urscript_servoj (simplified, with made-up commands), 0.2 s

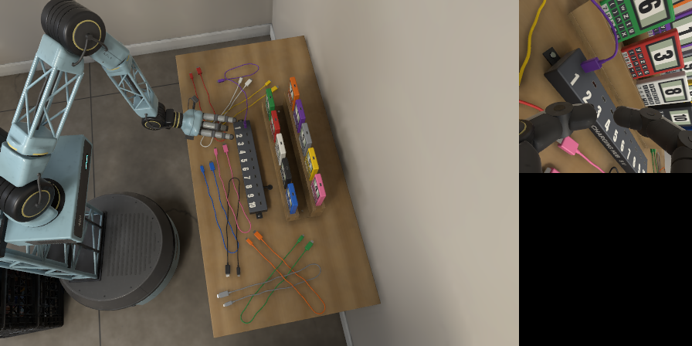R joints -55 51 -10 128 49 -60 31, 642 319 89, 92 -4 -39, 33 -45 83, 17, tips 0 -21 158, 30 124 157, 0 19 160, -30 125 156. Torso joints 514. Base. Camera 737 -374 1420, 2 35 -94, 100 -6 0
servoj([-0.9547, 0.8935, -0.1775, 2.2389, 0.8545, -1.0483, 0.5365])
rq_move(227)
set_thumb([0.000, -0.021, 0.158])
set_index([0.030, 0.124, 0.157])
set_middle([0.000, 0.019, 0.160])
set_ring([-0.030, 0.125, 0.156])
set_torso([0.514])
set_base([0.000, 0.000, 0.0000])

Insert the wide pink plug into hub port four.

servoj([-0.9890, 0.8449, -0.2305, 2.2225, 0.9442, -0.8597, 0.2046])
set_thumb([0.000, -0.022, 0.158])
set_index([0.030, 0.124, 0.158])
set_ring([-0.030, 0.125, 0.157])
set_base([0.000, 0.000, -0.0002])
